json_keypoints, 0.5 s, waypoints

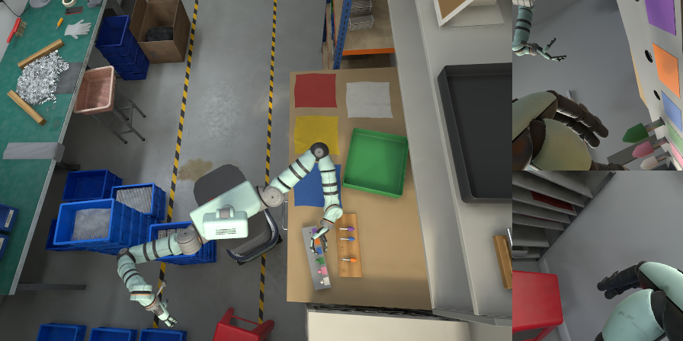R 379 -424 197, 0 0 -100, 100 0 0, 81, tips 13 -10 103, 18 89 104, 3 90 105. L 474 293 100, 89 -30 -33, 27 95 -14, 29, tips 13 -18 105, 18 -61 106, 4 -60 106. Base. Camera 565 115 1592, -38 7 -92, 47 87 -13
{"right": {"points": [378.8, -423.7, 316.9, 328.3, -423.5, 197.0, 428.9, -423.6, 196.7], "thumb": [12.6, -10.3, 103.3], "index": [17.8, 89.0, 104.3], "middle": [3.4, 89.6, 105.3]}, "left": {"points": [366.4, 329.6, 139.6, 480.5, 316.7, 96.7, 467.0, 269.6, 103.5], "thumb": [12.8, -18.5, 104.9], "index": [18.0, -60.8, 105.9], "middle": [3.7, -60.2, 105.5]}, "base": [0.0, 0.0, 0.000]}

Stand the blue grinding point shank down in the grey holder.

{"right": {"points": [378.6, -423.9, 317.0, 328.0, -423.5, 197.1, 428.6, -423.6, 196.9]}, "left": {"points": [389.1, 358.7, 183.8, 477.7, 362.7, 99.3, 481.2, 316.2, 115.0], "thumb": [12.7, -18.6, 104.9], "index": [18.0, -59.8, 105.9], "middle": [3.7, -60.0, 105.6]}}
